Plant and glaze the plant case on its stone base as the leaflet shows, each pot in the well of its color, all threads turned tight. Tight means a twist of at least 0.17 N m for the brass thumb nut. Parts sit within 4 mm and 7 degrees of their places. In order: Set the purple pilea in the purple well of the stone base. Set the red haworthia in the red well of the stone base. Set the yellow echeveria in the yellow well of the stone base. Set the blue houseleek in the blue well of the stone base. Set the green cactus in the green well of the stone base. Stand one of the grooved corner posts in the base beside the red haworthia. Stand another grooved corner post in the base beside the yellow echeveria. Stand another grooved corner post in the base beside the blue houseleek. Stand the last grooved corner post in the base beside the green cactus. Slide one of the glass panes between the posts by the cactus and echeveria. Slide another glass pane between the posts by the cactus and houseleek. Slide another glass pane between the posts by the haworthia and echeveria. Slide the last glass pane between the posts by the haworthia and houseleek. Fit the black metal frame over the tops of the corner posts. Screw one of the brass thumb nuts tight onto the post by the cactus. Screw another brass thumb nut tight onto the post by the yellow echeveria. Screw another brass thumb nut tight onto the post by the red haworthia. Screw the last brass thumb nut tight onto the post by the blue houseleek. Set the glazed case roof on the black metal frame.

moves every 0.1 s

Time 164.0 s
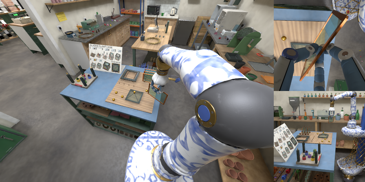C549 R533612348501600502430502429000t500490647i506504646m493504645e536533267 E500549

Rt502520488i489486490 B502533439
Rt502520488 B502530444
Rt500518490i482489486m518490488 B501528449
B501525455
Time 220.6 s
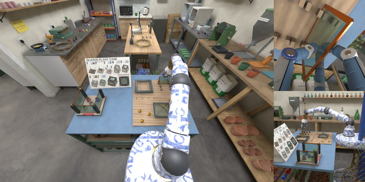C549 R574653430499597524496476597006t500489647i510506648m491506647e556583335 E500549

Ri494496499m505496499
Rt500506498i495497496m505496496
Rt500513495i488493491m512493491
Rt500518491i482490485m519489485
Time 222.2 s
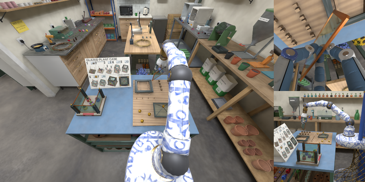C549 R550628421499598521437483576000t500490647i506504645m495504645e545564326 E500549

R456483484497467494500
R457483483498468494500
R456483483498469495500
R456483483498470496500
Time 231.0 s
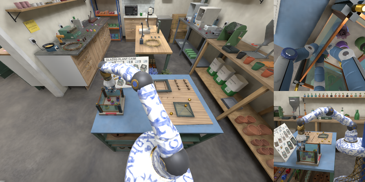C549 R446650380500600506501506400000t500490647i506503645m495503645e506571323 E500549

R500501500
hold
Rt500516491i483490487m517489487
Rt500505495i493496494m507496494
R500500500t500484500i515508501m485508501
Rt500472500i525514501m472516501
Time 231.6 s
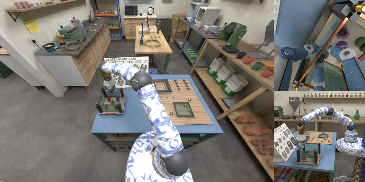C549 R446650380500600505501505400003t500487646i507504644m493504644e506571323 E500549

R500497500t500473501i530517502m474514502
R500489500t500480500m478512501
R500480500500501500500
R502467500500507501500m494504500
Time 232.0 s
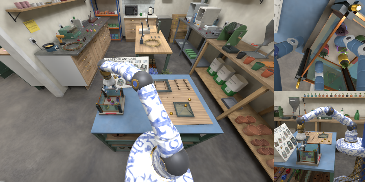C549 R446646380500600506501506400065t500459646i535520646m466519647e506570322 E500549

R506458501500513501500t500499500
R516459504500520501500
R526466507499526501500
R536477510499531501500
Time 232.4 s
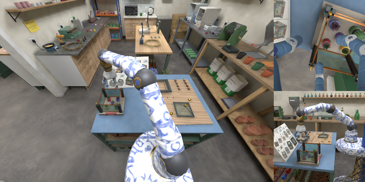C549 R452629382499600505472505404069t500457646i537521646m464521647e509564319 E500549

R542487513499533501500
R543495513499534501500
R541501512499534501500
R539504511499534501500
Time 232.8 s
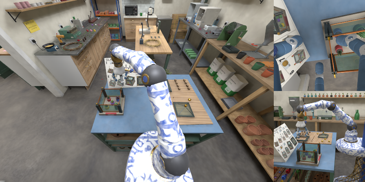C549 R470627387499600504429503429069t500458646i537521646m464521647e517559318 E500549

R538506511499534501500
R537507511500534501500
R536508511500535501500
R535508510499535501500
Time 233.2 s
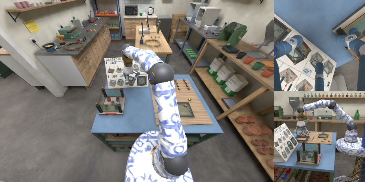C549 R486629392499600504403500474069t500458646i537521646m464521647e523557317 E500549

R535508510499534501500
R534508510499534501500
R534508510500534500500
R534508510500534500500
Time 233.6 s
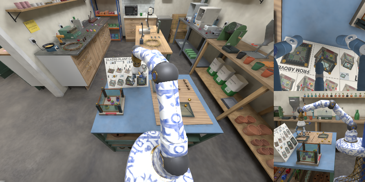C549 R501633397499600503403499525069t500458646i537521646m464521647e527557318 E500549

R534507510499535501500
R534507510499534501500
R534508510500534500500
R533508510500534500500
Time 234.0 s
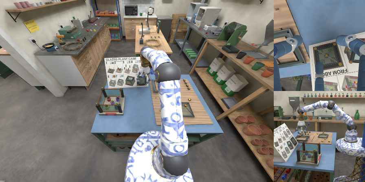C549 R516636401499600502429498570069t500458646i537521646m464521647e531559321 E500549

R534508510499534500500
R536508511499534500500
R536508511500534500500
R537508511500535500500
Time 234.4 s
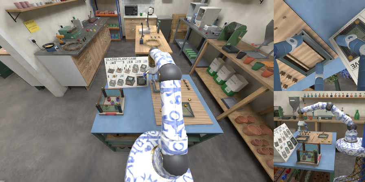C549 R531640406500600501473499596069t500458646i537521646m464521647e534563325 E500549

R538509511500535500500
R541509512500534500500
R542510512500534500500
R544512513500534500500
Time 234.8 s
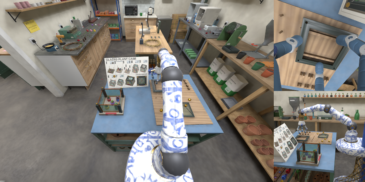C549 R546643411500600501518499598069t500458646i537521646m464521647e540571331 E500549

R544514514500533500500
R540518512500529499500
R531522509500523499500
R518520505500515500500
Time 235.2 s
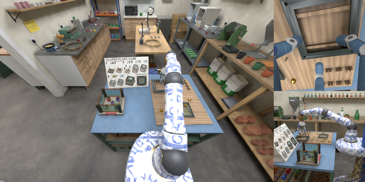C549 R565652416500600500563500578069t500458646i537521646m464521647e548583337 E500549

R506516502500507500500
R501508500
hold
hold
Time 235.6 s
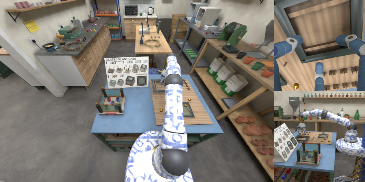C549 R567656417500600500568500573069t500458646i537521646m464521647e549586338 E500549

R500500500
R500500500
R499504499
R498510498
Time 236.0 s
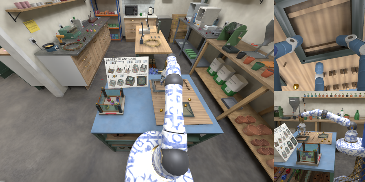C549 R566657417500600500568500574069t500458646i537521646m464521647e548586338 E500549

R497518497
R498524498
R499524499
R499519500
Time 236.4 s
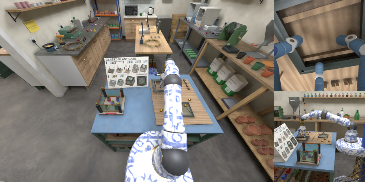C549 R566667416500600500568500574069t500458646i537521646m464521647e548587338 E500549

R499511500
hold
hold
hold
Rt500494500i505503500m495503500
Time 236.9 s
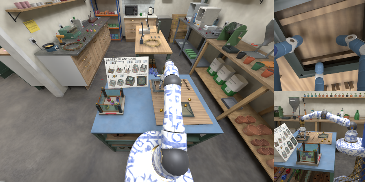C549 R566669416500600500568500574069t500458646i537521646m464521647e548588339 E500549

Rt500489500i510506500m490506500
R501500500t500484500i514508500m486508500
Rt500482500i516509500m484509500
R501500500500501500500t500486500i513508500m481511499
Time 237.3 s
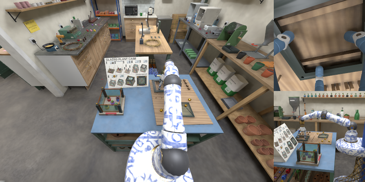C549 R566669416500600500568500573103t500439647i552530647m451529647e548588339 E500549

Rt500491500m483510499
Ri504502500m486508498
hold
hold
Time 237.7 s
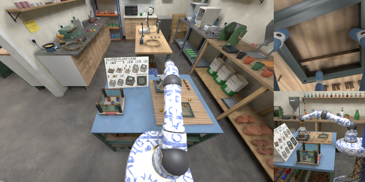C549 R566669416500600500568500573121t500433647i558533647m438536646e548588339 E500549

hold
Rm498502499
Rm499501499
Rm500500499
R500502500t500501500i499500500m501500500
R500504500t500504501i494497501m507496502
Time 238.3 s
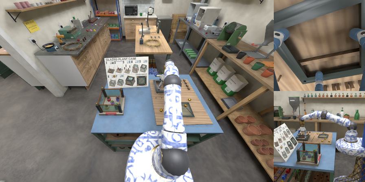C549 R566669416500600500568500573121t500434647i558533647m438535646e548588339 E500549

R500506500t500508501i489494501m512493503
R500505500t500508501i489494501m512493503
R500503500t500496499i505503499m499501499
R500502500
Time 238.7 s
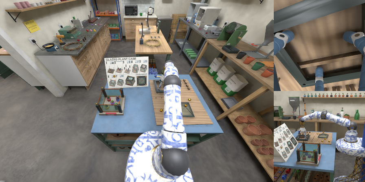C549 R566671416500600500568500573101t500441648i548528648m448530648e548589339 E500549

Ri509505499m494504498
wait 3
Rt500499500
Rt500497501i503501501m498501501
Rt500502502
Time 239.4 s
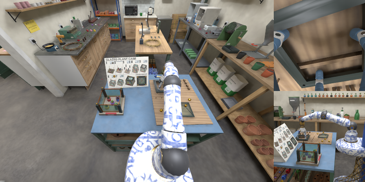C549 R566672416500600500568500573120t500433647i559534647m441534647e548589339 E500549

Rt500504502i503502500
Rt500501501i504503499m497502500
Rt500496500i505503499m497502500
Rt500494499m496502500
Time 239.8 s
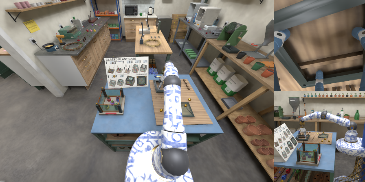C549 R566672416500600500568500573124t500433649i562536647m439536648e548589339 E500549

Rt500493499i505503499m496502500
Rt500492498i505503499m495503499
Rt500490498m492504498
Rt500489496i506503498m490506496
Rt500487496i507505498m490507496
Rt500486495i509506497m491509496
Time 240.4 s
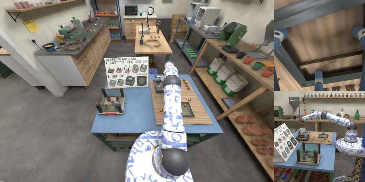C549 R566672416500600500568500573126t500431648i563535648m438534648e548589339 E500549

hold
R499499499t500494499i507505497m492507497
R499493499t500495500i510508496m490510496
R500485499t500496500i512510495m489512495
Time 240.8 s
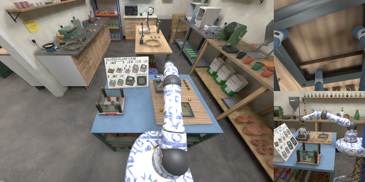C549 R566671416500600500568500573126t500431648i563536648m438534649e547588339 E500549

R499472499500497500500t500494499i512511494m489512494
R495461497500494500500t500489497i512510494m488511494
R485455493500491500500t500484495i512509494m487508494
R475456488500488500500
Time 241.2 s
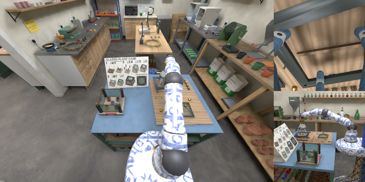C549 R563656414500600500562500578126t500435649i564539648m438538648e546580336 E500549

R465462483500486500500
R459469480500485500500
R455476478500484500500
R453481477499483500500
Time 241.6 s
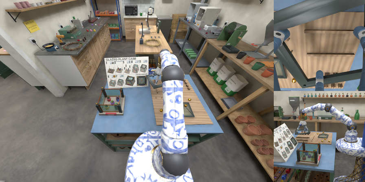C549 R549644408500600501546499589126t500433648i564538648m438537648e537565326 E500549

R452485476499482501500
R452488476500482501500
R451490476500481500500
R451490477500481500500
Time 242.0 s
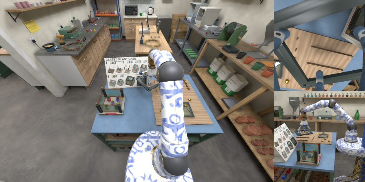C549 R525638396500600501517499599126t500433648i564538648m438537648e530555317 E500549

R451490477499481501500
R452490476499481501500
R452491476500481500500
R451490476500480500500
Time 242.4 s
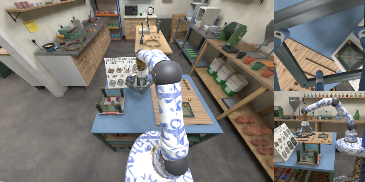C549 R504634385500600500488500599126t500433648i564538648m438537648e524550309 E500549

R452490477500481500500
R452490477500482501500
R452491476500482501500
R451490476500482501500
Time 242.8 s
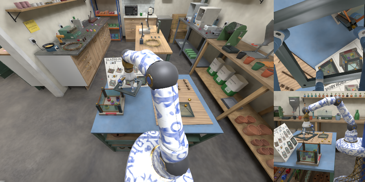C549 R486631376500600501464499593126t500433648i564538648m438536648e519548304 E500549

R451490477500483500500
R452492477500484500500
R452496477500486501500
R454501477500487501500
